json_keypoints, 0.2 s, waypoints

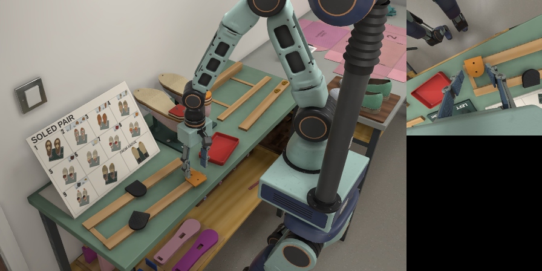R 347 136 65, 0 0 -100, 18 98 0, 63. Base. Camera -278 934 1006, 47 -63 -62, -80 -60 0
{"arm": {"points": [346.9, 136.0, 185.1, 339.5, 94.9, 65.2, 354.5, 176.7, 65.1]}, "base": [0.0, 0.0, 0.000]}

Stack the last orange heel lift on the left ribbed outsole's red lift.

{"arm": {"points": [344.4, 139.5, 168.6, 337.1, 99.3, 48.3, 351.7, 181.2, 48.9]}}
